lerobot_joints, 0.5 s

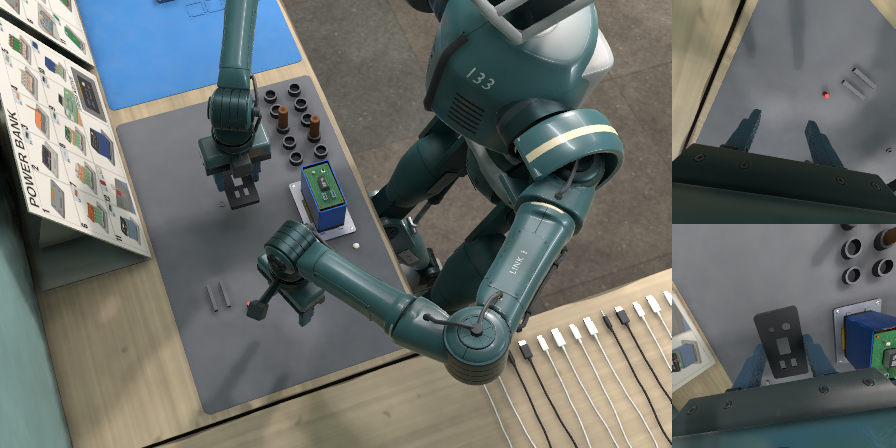R joints 106 17 -117 90 -74 69 -24, 475 -56 98, 0 -1 -100, -100 1 0, 51. L joints 91 43 -100 101 -91 81 -101, 461 187 75, -1 0 -100, 36 -93 -1, 62. Torso joints 413. Base. Camera 662 723 1432, -21 -42 -88, -93 35 6
{"right_j1.pos": 106.1, "right_j2.pos": 17.1, "right_j3.pos": -117.2, "right_j4.pos": 89.8, "right_j5.pos": -73.5, "right_j6.pos": 68.9, "right_j7.pos": -23.6, "right_grip.pos": 46, "left_j1.pos": 90.6, "left_j2.pos": 43.3, "left_j3.pos": -100.2, "left_j4.pos": 101.4, "left_j5.pos": -91.4, "left_j6.pos": 80.6, "left_j7.pos": -100.7, "left_grip.pos": 56, "t1.pos": 412.7, "forward.pos": 0.0, "left.pos": 0.0, "turn_left.pos": 0.0}

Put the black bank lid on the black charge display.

{"right_j1.pos": 112.1, "right_j2.pos": 12.8, "right_j3.pos": -113.7, "right_j4.pos": 101.9, "right_j5.pos": -71.1, "right_j6.pos": 68.5, "right_j7.pos": -9.0, "right_grip.pos": 38, "left_j1.pos": 87.6, "left_j2.pos": 45.6, "left_j3.pos": -101.6, "left_j4.pos": 90.7, "left_j5.pos": -92.2, "left_j6.pos": 77.2, "left_j7.pos": -134.2, "left_grip.pos": 56, "t1.pos": 411.5, "forward.pos": 0.0, "left.pos": 0.0, "turn_left.pos": 0.0}
